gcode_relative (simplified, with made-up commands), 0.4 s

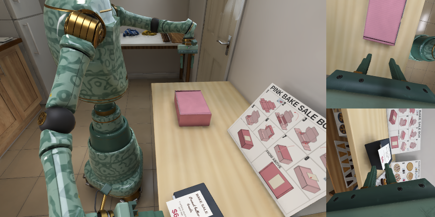R 267 -686 92, 89 21 -41, 40 10 91, 24. L 499 83 217, -1 -24 -97, -100 5 0, 50. Base. Camera 257 -899 603, 9 82 -57, 100 -10 1

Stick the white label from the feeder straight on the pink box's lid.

T1 G91 G1 X26.2 Y8.6 Z-9.8 A0.3 B-1.2 C0.1 S24.0
